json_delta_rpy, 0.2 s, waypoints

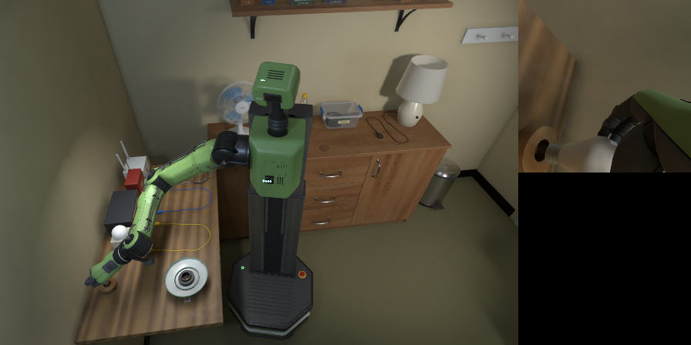R 407 -588 114, -29 -68 -67, 92 -39 0, 46, tips 15 16 124, 24 78 125, 6 76 125, -10 42 56. Base. Camera 886 45 1120, -72 -9 -68, -13 99 0

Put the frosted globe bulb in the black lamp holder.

{"arm": {"position": {"x": 0.0, "y": -0.3, "z": 19.7}, "rotation": {"roll": 0.1, "pitch": 0.0, "yaw": 0.0}, "grip": 0.33, "thumb": {"thumb_x": 1.2, "thumb_y": 17.0, "thumb_z": -2.9}, "index": {"index_x": -1.1, "index_y": -11.0, "index_z": -1.7}, "middle": {"middle_x": -0.1, "middle_y": -7.1, "middle_z": -1.5}, "ring": {"ring_x": 0.0, "ring_y": -0.2, "ring_z": 0.0}}}
